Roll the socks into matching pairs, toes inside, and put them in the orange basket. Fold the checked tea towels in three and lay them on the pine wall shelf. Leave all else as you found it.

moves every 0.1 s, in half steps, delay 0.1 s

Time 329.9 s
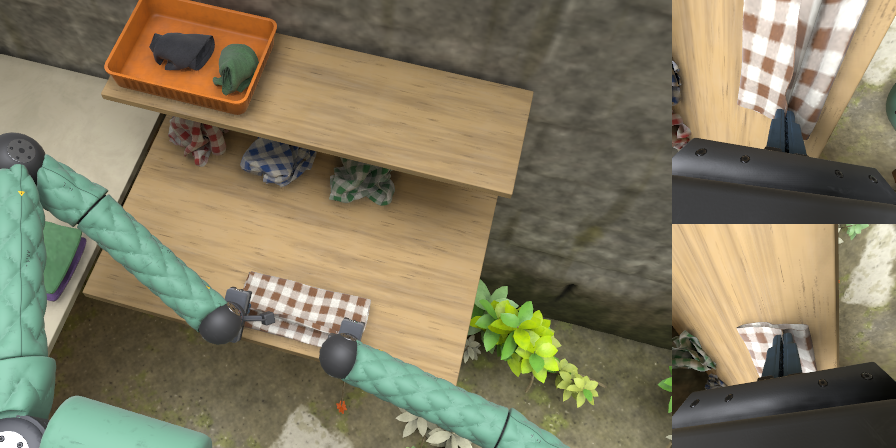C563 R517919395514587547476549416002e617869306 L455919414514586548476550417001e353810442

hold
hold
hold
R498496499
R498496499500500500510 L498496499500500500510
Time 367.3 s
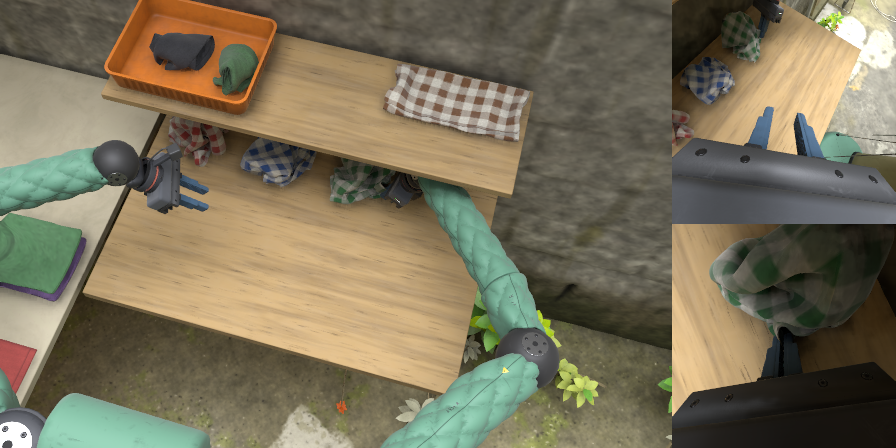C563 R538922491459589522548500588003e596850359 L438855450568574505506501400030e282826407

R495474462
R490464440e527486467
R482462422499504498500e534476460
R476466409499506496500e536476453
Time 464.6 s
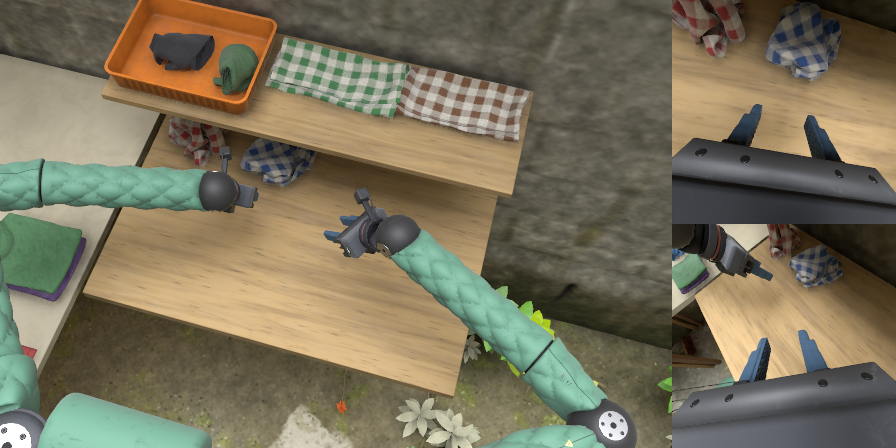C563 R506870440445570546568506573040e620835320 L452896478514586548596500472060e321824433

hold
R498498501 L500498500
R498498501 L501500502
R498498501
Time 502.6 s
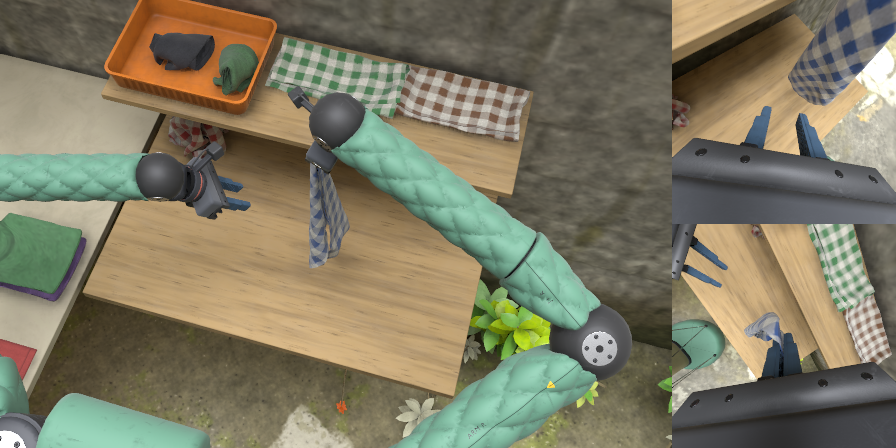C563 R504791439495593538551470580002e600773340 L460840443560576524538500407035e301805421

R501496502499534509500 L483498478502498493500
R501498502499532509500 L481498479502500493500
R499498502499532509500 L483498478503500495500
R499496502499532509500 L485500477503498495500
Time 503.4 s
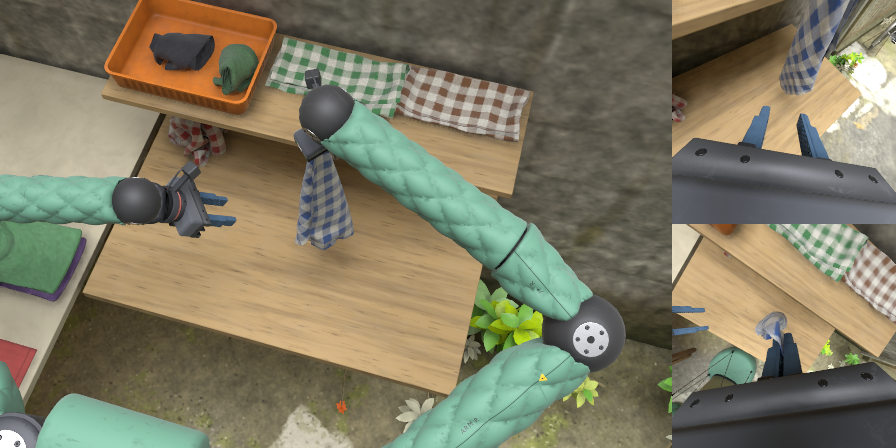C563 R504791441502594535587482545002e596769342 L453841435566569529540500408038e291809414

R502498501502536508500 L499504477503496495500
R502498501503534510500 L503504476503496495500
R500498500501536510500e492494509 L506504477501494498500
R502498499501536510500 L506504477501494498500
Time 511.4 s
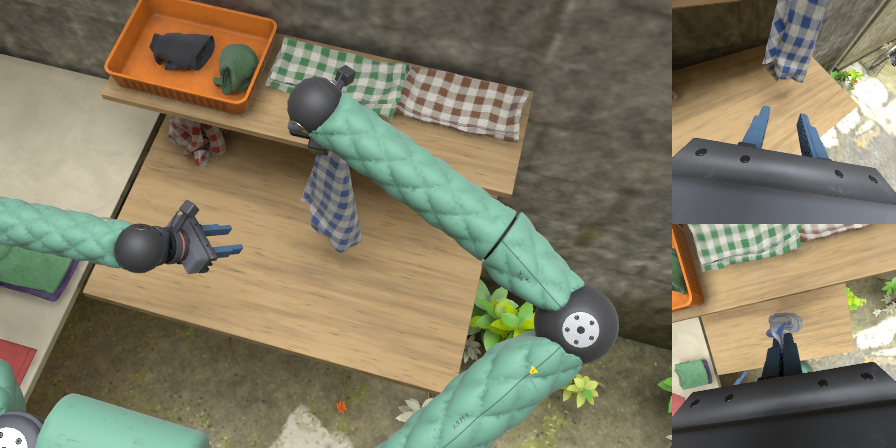C563 R504790443510594533596499473002e592762343 L456846422569561539549500413038e294814417

L504504507501506496500
L507512517502514493500
L511520530503522489500
L514526538504528486500e476526484
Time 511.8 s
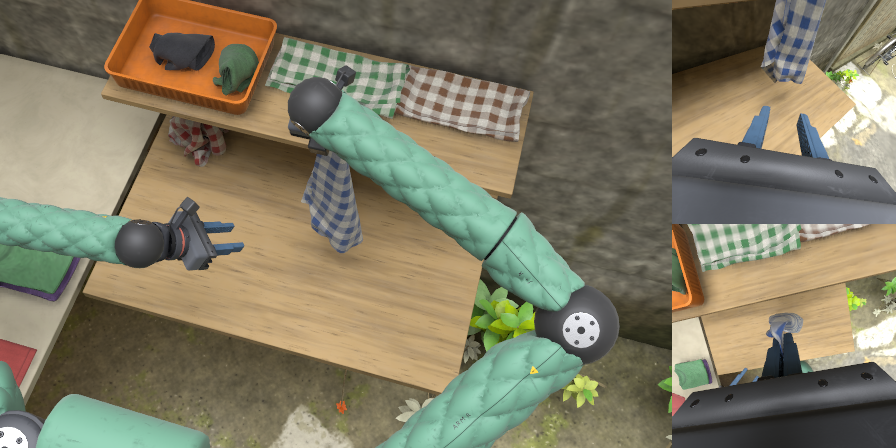C563 R504790443510594533596499473002e592763343 L457848424573559535543499410038e292816416

L515530542505532484500e483524486
Re499506509 L517530541505532484500e492516494
Re499506509 L519530540503532482500e501506502
Re497506509 L517528537504530484500e511488509
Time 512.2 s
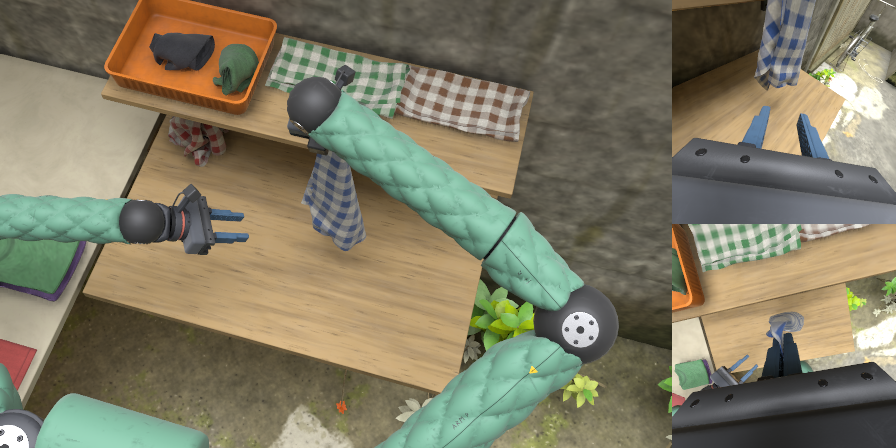C563 R504790443510594533596499473002e592762343 L460854434585549518522499402038e288820413

Re499506509 L516524533504526486500e517500514
L515520529503522489500e517538516
L514520527503520489500
L519524528500524487500e522590516
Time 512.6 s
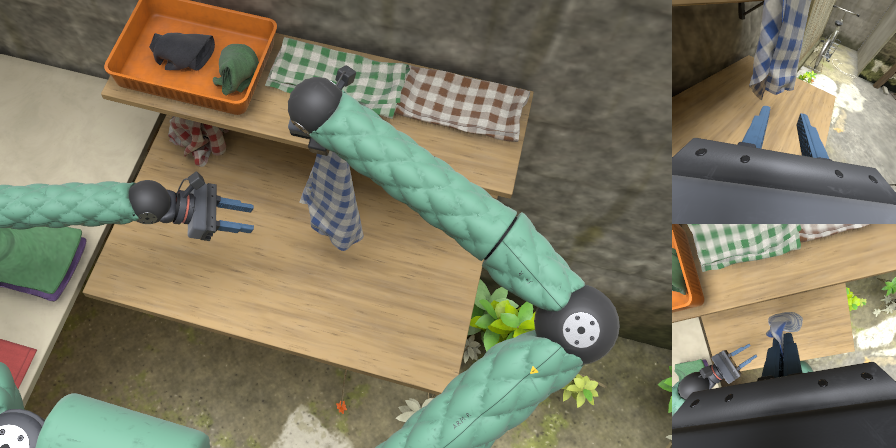C563 R504791443510594533596499473002e592763343 L463860441591540503503499400038e290822414

L525526528498526486500e536598521
R503498497 L533526527497528484500e549604525
L542528529497530484500
L551528528497530482500
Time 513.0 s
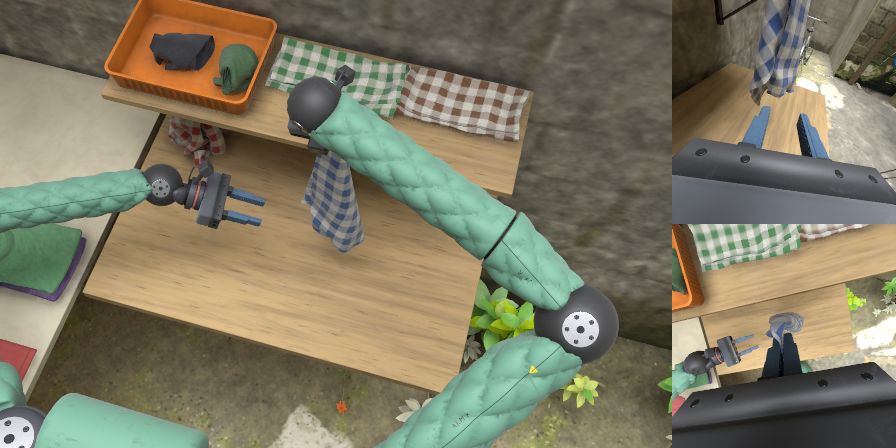C563 R504791443510594533596499473002e592762343 L468866448594531485484498401038e295840417

L557530529497532482500
L554528525499528484500
L544522520498522486500e585586518
L529514512500514492500e564566510
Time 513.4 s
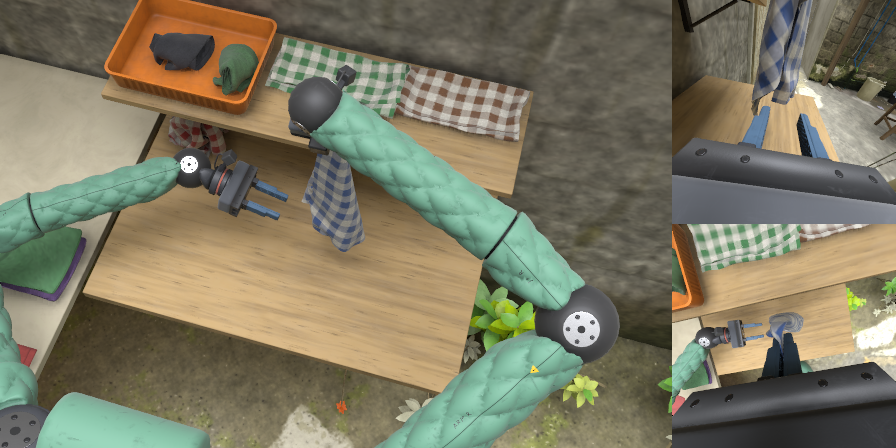C563 R504791443510594533596499473002e592763343 L478872454592521466465499406038e311861423

L514504504499506496500
hold
hold
hold
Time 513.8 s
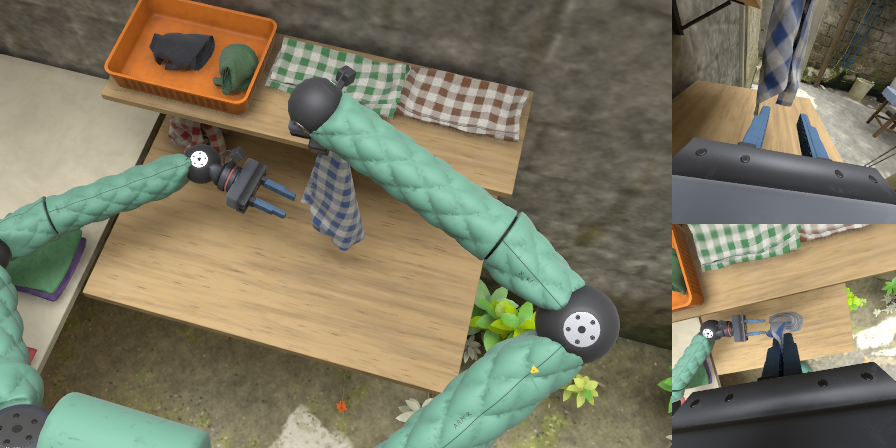C563 R504790443510594533596499473002e592763343 L482874456590517460459500409038e318869423

L501498498
hold
hold
hold
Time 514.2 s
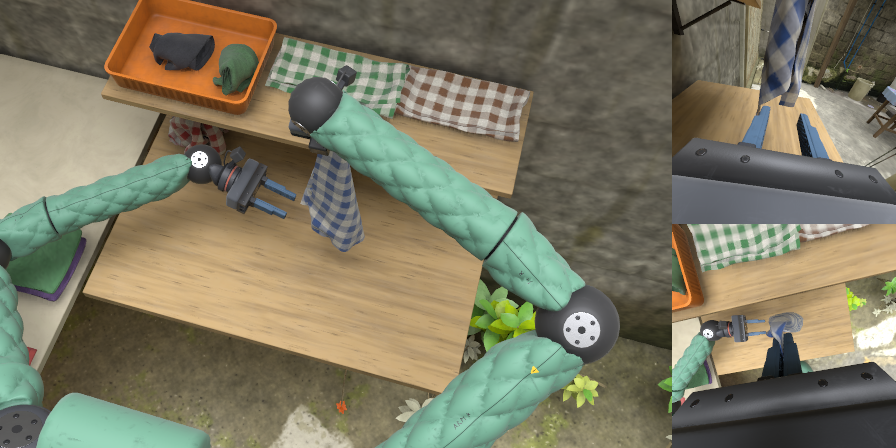C563 R504791443510594533596499473002e592763343 L482874456590517460459499409038e318869423

hold
hold
hold
hold
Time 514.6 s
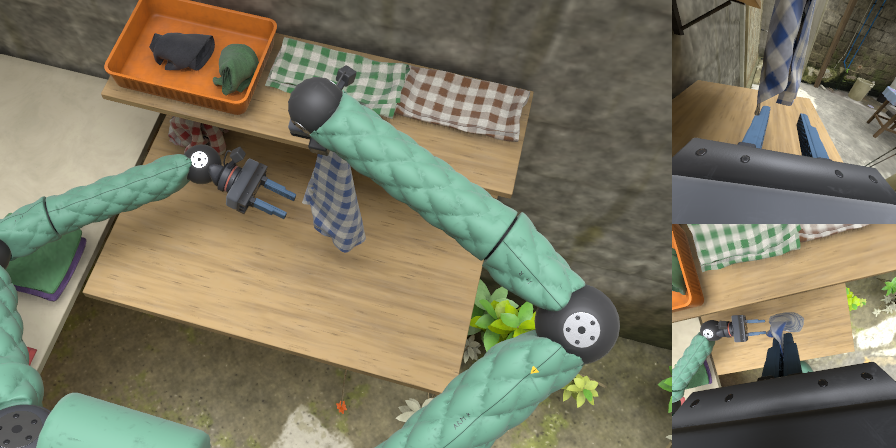C563 R504791443510594533596499473002e592763343 L482874456590517460459499409038e318869423

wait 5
L521502485502500499504
L541506471502500499507
L550506466
L544502472e540506515
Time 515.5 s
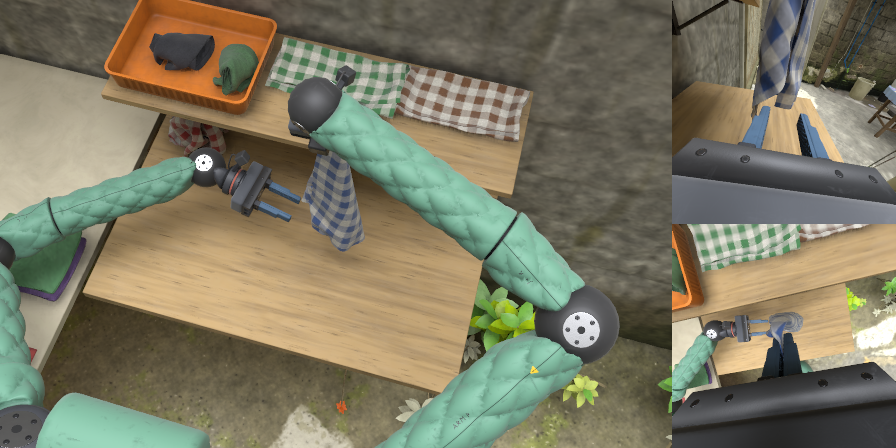C563 R504790443510594533596499473002e592763343 L486875453590517460459500409045e321870424

L535502479
L533500479
L530498482
L527496486
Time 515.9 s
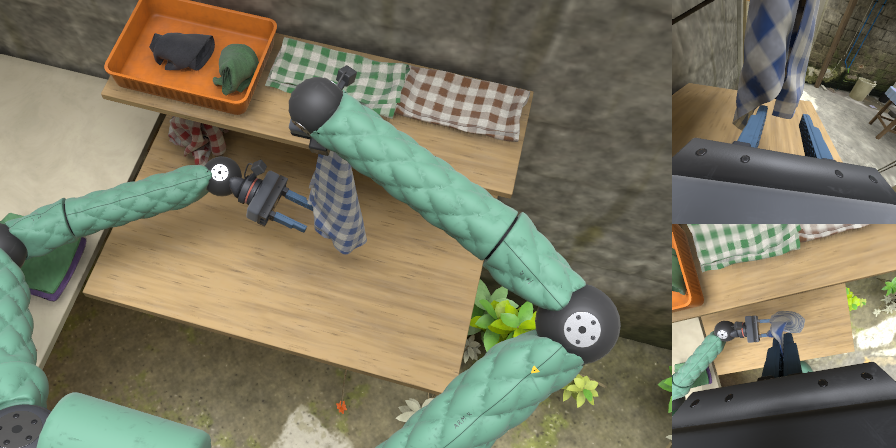C563 R504791443510594533596499473002e592762343 L493876449590517460459500409045e326871426

L520498490
L514498492
hold
hold
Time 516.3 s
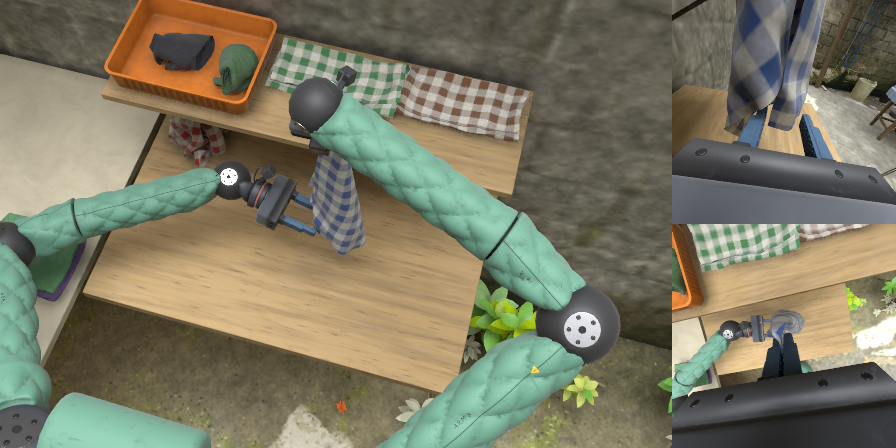C563 R504791443510594533596499473002e592762343 L499876447590517460459500409045e330872428

L499498496500500500491
hold
L499498498
hold
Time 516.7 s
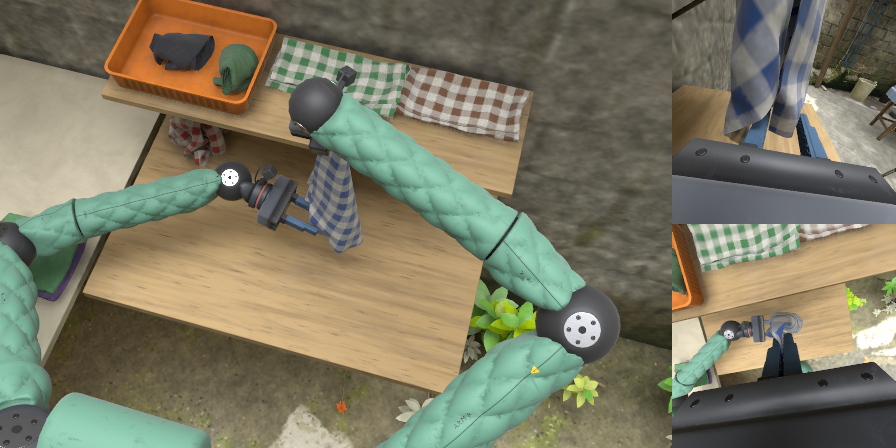C563 R504791443510594533596499473002e592762343 L499876446590517460459500409036e330872428

L499496498501500502490
hold
L499496498500500500500
hold
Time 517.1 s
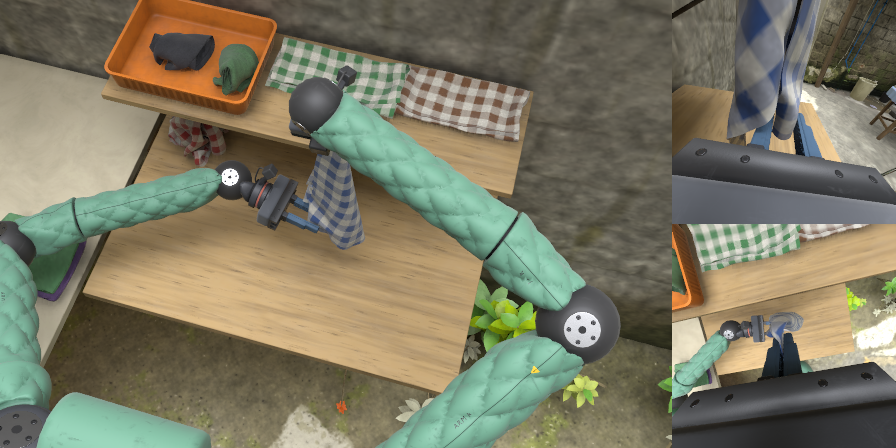C563 R504791443510594533596499473002e592762343 L499876447590517460459500409026e330871428

hold
L499498498500500500490
L499498498500500500490
hold
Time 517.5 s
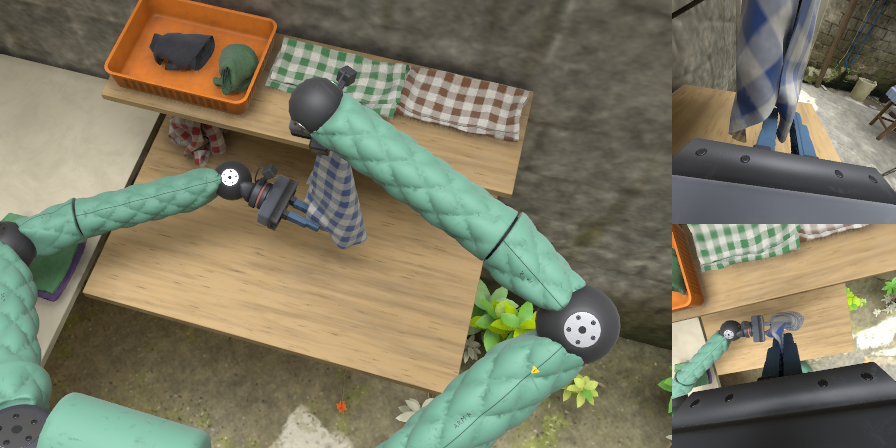C563 R504791443510594533596499473002e592762343 L499876447590517460459500409016e330872428

hold
L499496498500500500492
hold
hold
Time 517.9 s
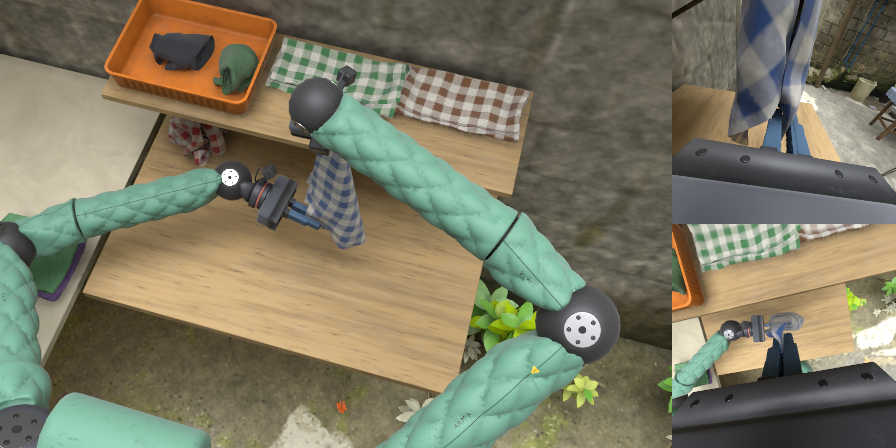C563 R504791443510594533596499473002e592762343 L499876447590517460459500409008e330872428

hold
L499498498500500500495
hold
hold
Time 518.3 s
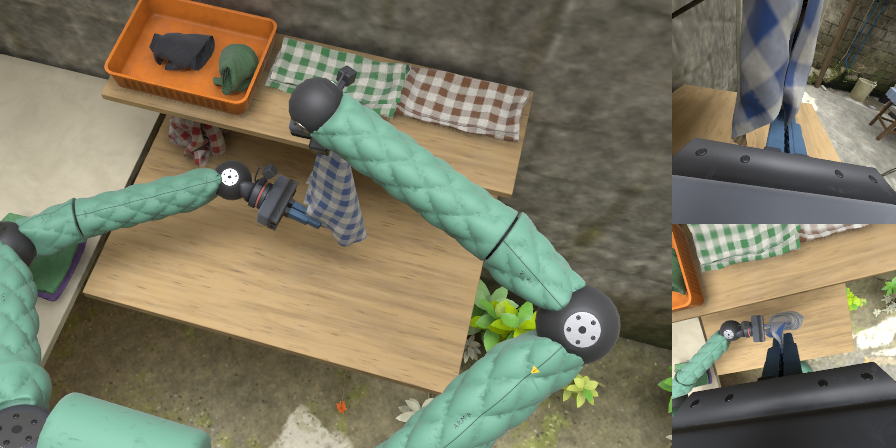C563 R504791443510594533596499473002e592762343 L499876447590517460459500409002e330872428

hold
hold
hold
hold
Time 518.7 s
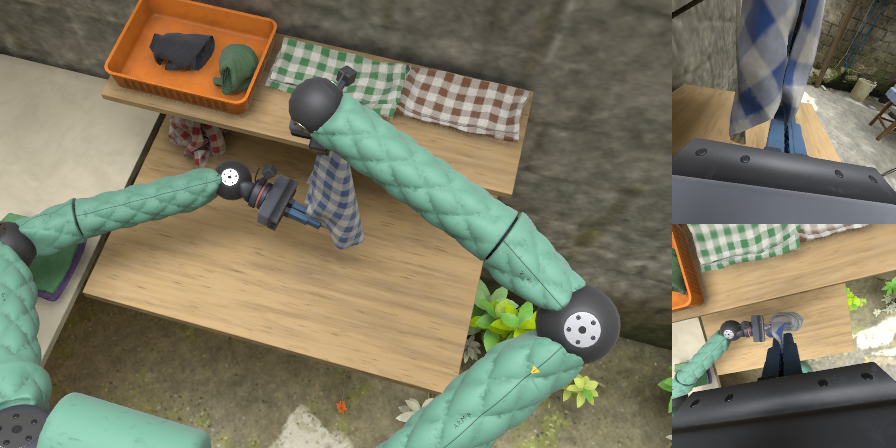C563 R504791443510594533596499473002e592762343 L499876447590517460459500409002e330872428

hold
hold
hold
L498496499
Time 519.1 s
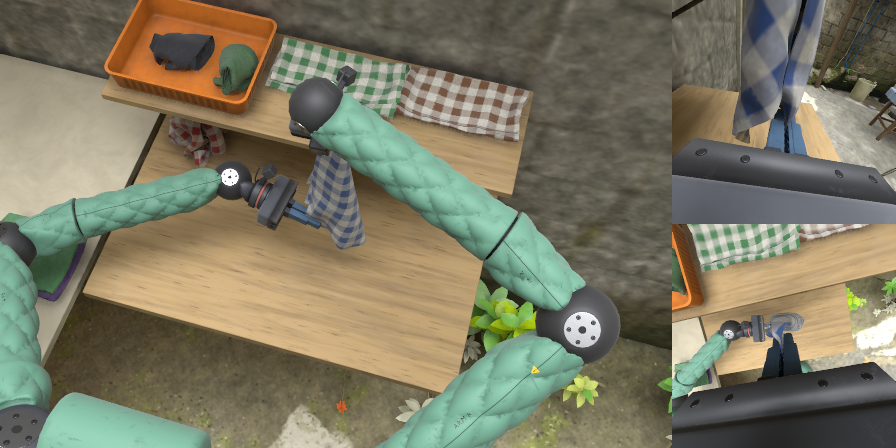C563 R504791443510594533596499473002e592762343 L499876447590517460459500409002e330872428

hold
hold
hold
hold
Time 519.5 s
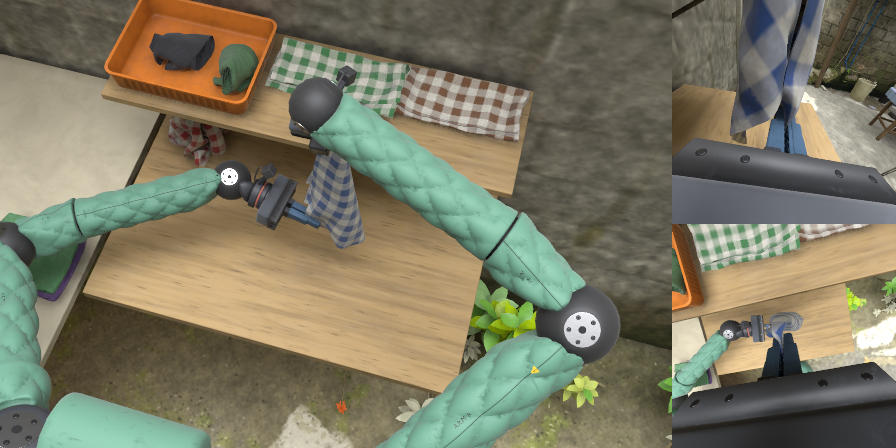C563 R504791443510594533596499473002e592762343 L499876447590517460459500409002e330872428

hold
hold
hold
hold
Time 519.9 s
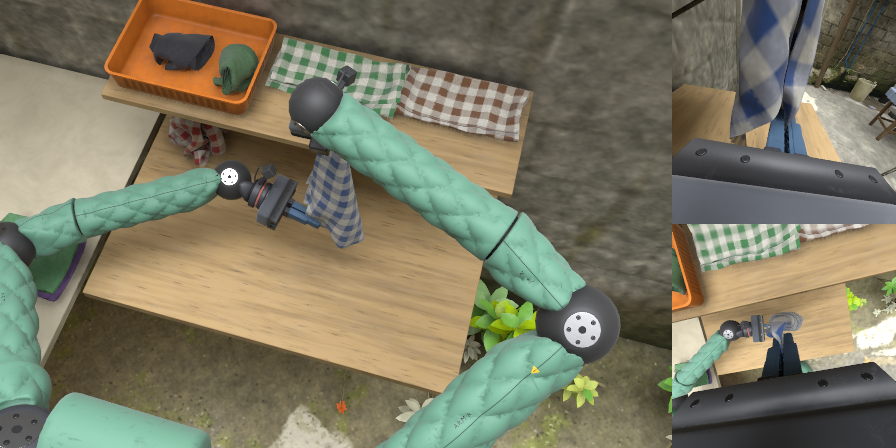C563 R504791443510594533596499473002e592762343 L499876447590517460459500409002e330872428

R502494493499506504500 L490492495503500503500e497486505
R507492488499510509500 L479488492506498506500
R513490481498514515500 L467480489507496510500
R516490476498518520500 L460476487508494512500
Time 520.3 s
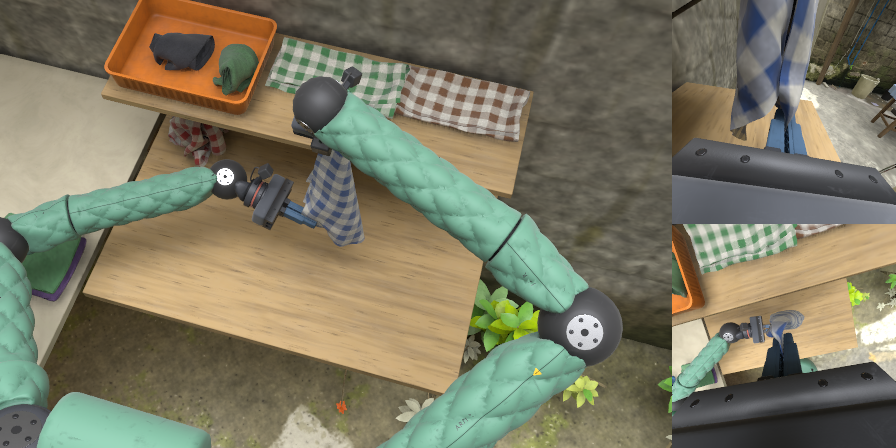C563 R505790442507595532595503468002e593763342 L496875446590521461460501408002e327868428

R518490476496522522500e518516484 L455476491510494514500
R518492478496522522500 L456474493511496515500
R517492480496522520500 L458476494511496515500e469440501
R518496482496520520500 L459476496510494514500e466438498
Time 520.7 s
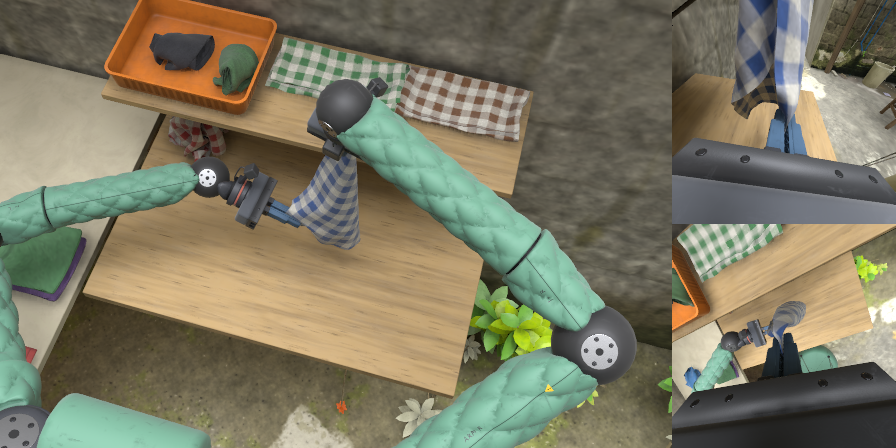C563 R509789437497596529587516454002e598765336 L487870444589532467464503407002e318856428

R516498483496520522500 L458476498510494514500
R516500483496522522500 L458474498511496515500
R516500485498522520500 L460474500511496515500
R516504485498520520500 L460474500510494514500
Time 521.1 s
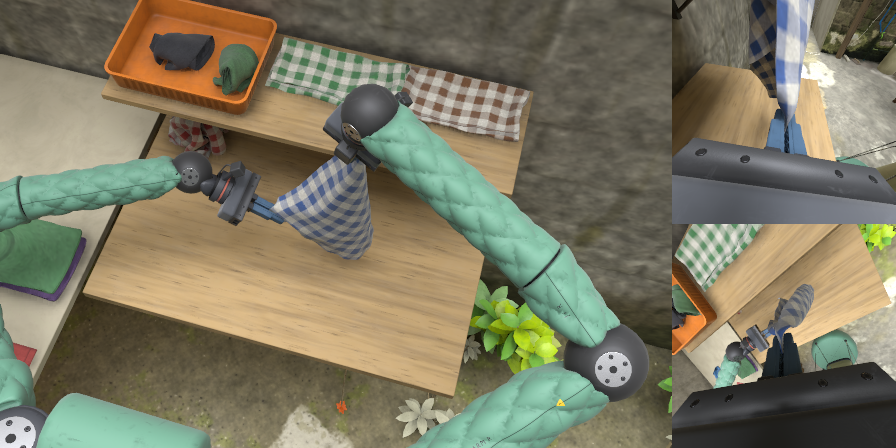C563 R512789435488595527577526442002e603769331 L479866444586542472467506406002e310843426

R516508485496520522500 L461474502510494514500
R516508485496520522500 L461476503510494514500e479454492
R517510487496522522500 L462476505511496515500
R516512491496522522500 L464474507511496515500
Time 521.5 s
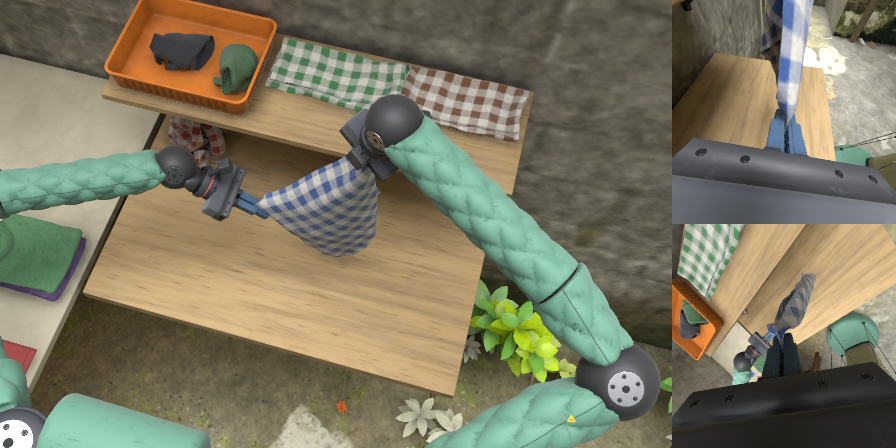C563 R516790432478594527563535431002e608775326 L471862445583552479470510405002e303832424

R517514493496522520500 L467476508511494515500
R517516495498522520500 L470478511510494514500
R518518497498520521500e517528480 L471478513508494514500
R518522499496520522500 L471476513511494515500
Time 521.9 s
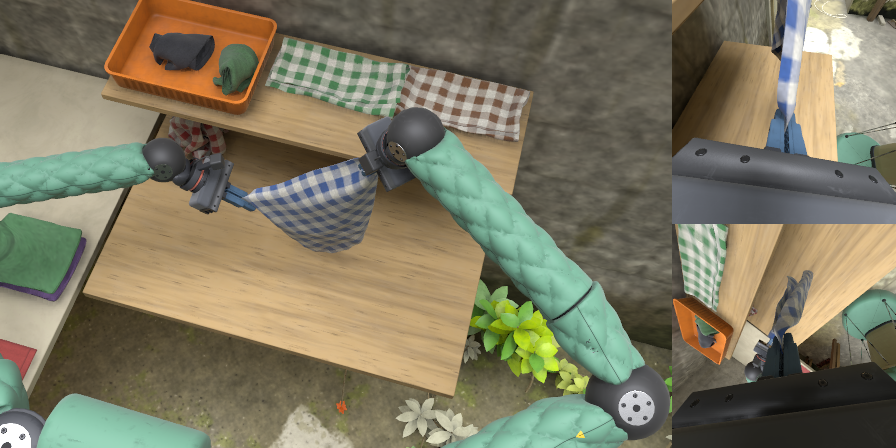C563 R519794431469590529545541421002e612780320 L464857447578562487472515405002e299824421

R518526499496522522500 L472476513511494515500
R519528500498522520500 L474478512510494514500
R519528500498522520500 L475478514510494514500e504472501
R517528501498520521500 L477478513511494515500e507466502
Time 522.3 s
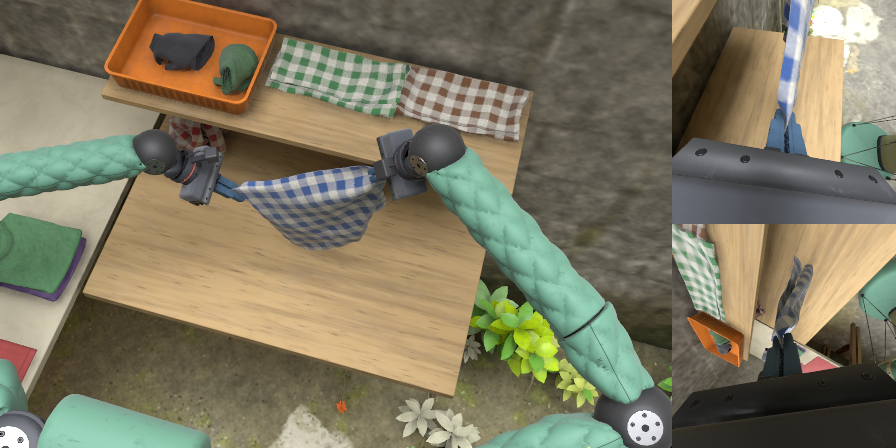C563 R523800431460586533525545414002e617786314 L458853450571570495475519405002e297817420

R515530502496520522500 L479478513511496515500
R515530502496522522500 L481478512510496514500
R515530502498522520500 L481478512510494514500
R515532502498522520500 L481478512510494514500
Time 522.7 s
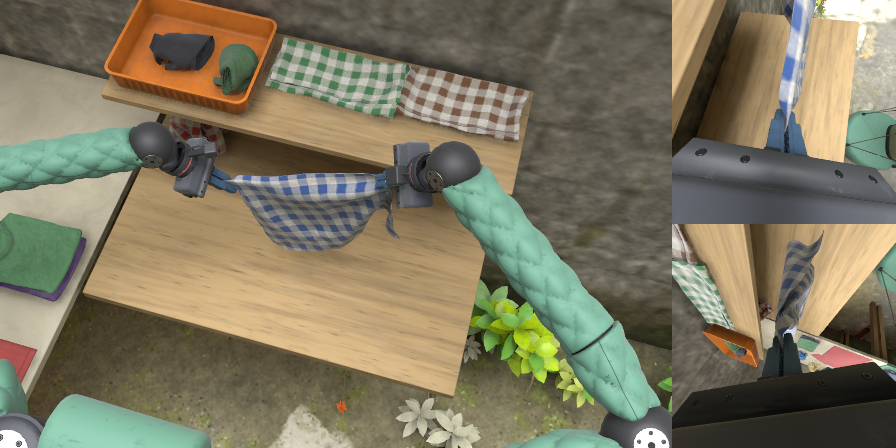C563 R527807432452580537505545411002e620793309 L454849453563577503476523406002e297810419

R514536504498522520500 L483478512510494514500
R514540504498522520500e509526483 L485478513511494515500
R517550507498520520500e509528483 L486474517513492517500
R517558509498520520500e509532487 L489472518515492521500
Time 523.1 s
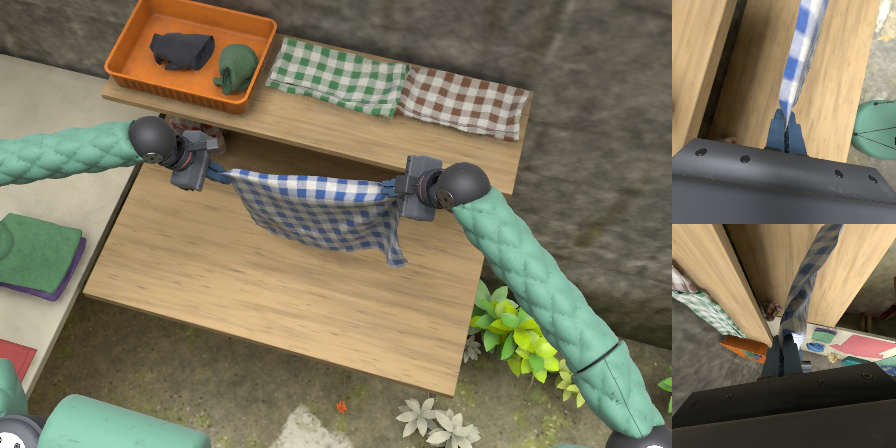C563 R530816434447572544482541411003e623799303 L451844457553584512477528407002e298805419

R518570511496520520500e508538491 L489470520515492523500
R517576514497518518500e506534494 L494468521517492522500
R516568512498516513500e504530499 L493474519514492519500
R511550509499512509500 L494478514510494514500
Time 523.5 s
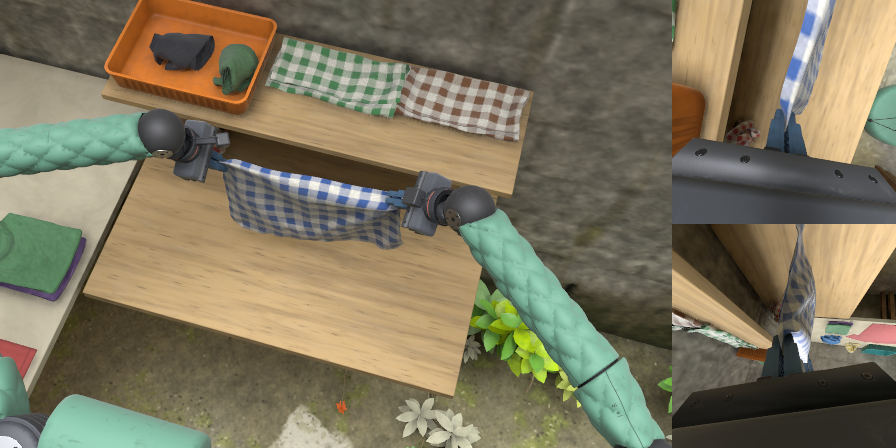C563 R533830436443566549466536413003e625806299 L450839461541588523478534409002e304796421

R506528505499506504500 L492486509506496506500
hold
L493496498
hold
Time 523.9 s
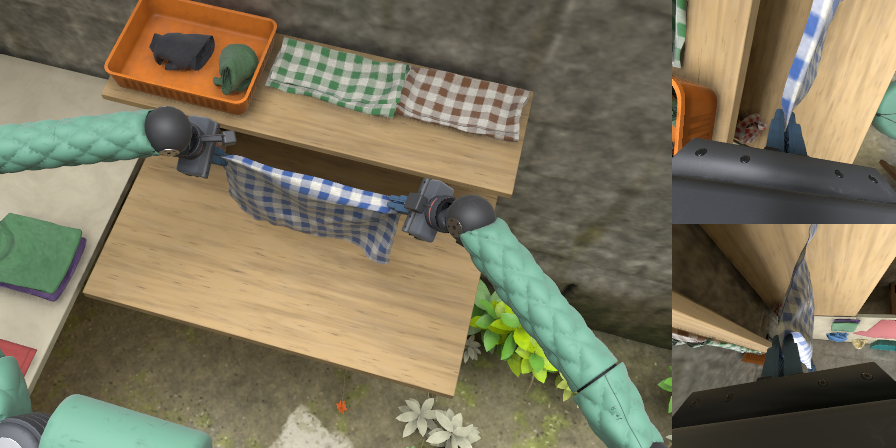C563 R534837438442563552460533415003e625809298 L449837463534590529478537410002e307793422

hold
hold
hold
hold
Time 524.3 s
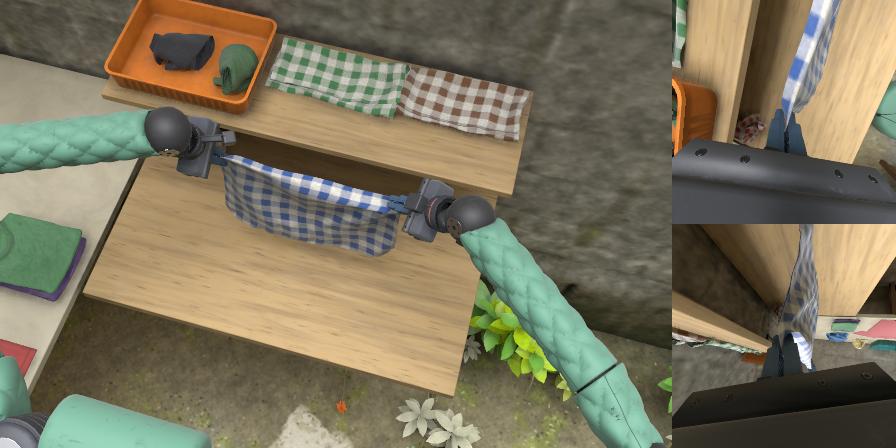C563 R534837438442563552460533415003e625809297 L450837463534590529478537410002e307793422

hold
hold
hold
hold
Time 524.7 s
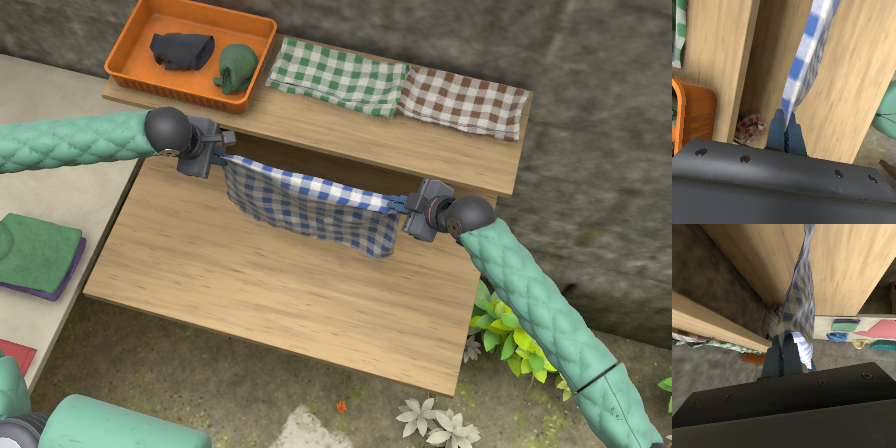C563 R534837438442563552460533415003e625809297 L449837463534590529478537410002e307793422

hold
hold
hold
hold
